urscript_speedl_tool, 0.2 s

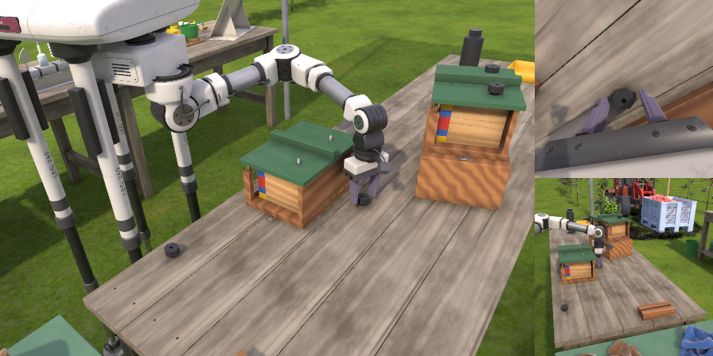R 228 644 918, 0 100 0, -87 0 -49, 54. Base. Camera 672, -3 53 85, 100 5 0

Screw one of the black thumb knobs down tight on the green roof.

speedl(in_tool([0.002, 0.000, 0.023, 0.00, 0.00, 0.00]), a=5)
rq_move(223)
set_base([0.000, 0.000, 0.00])
